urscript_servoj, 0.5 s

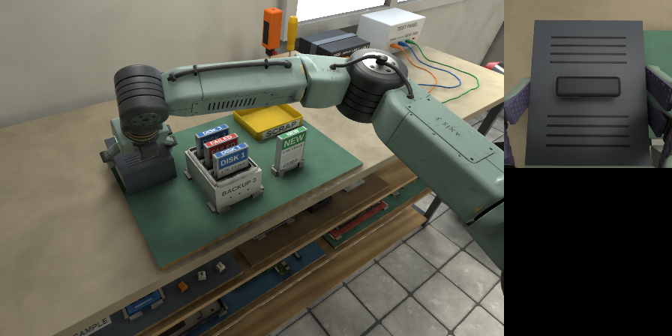R joints 31 101 -90 86 67 -82 -104, 915 79 55, 54 -19 -82, -33 -94 0, 105. Torso joints 577. Camera 423 350 483, 43 -60 -67, -80 -60 3
servoj([0.5364, 1.7599, -1.5673, 1.4961, 1.1679, -1.4264, -1.8069])
rq_move(31)
set_torso([0.577])

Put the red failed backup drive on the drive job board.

servoj([0.5352, 1.7712, -1.5543, 1.4897, 1.1778, -1.4375, -1.8164])
rq_move(9)
